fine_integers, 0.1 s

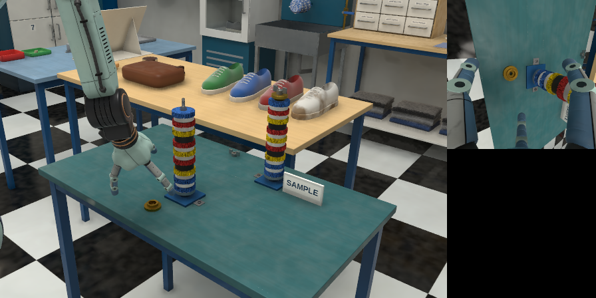R 378 -163 98, 48 17 -86, 79 -51 34, 142, tips 0 -84 146, 71 41 147, -70 41 147. Base. Camera -248 -930 612, 70 58 -41, 65 -76 2
37805,-16292,9759,25166,15033,7865,14210,0,-8358,14605,7065,4070,14695,-7025,4099,14664,0,0,0

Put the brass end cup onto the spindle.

37918,-16358,9497,25187,15268,7627,12489,0,-6943,14664,6064,3470,14696,-6016,3495,14667,8,-21,0
